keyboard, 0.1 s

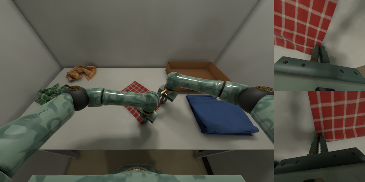R 185 536 371, -8 100 0, -74 -6 67, 8. L 54 536 243, -1 100 6, 74 5 -67, 8. Base. Head 0 49. Camera 553, 0 75 66, 100 0 0

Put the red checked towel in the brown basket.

R> r4 x1 L> a1 r4 x1
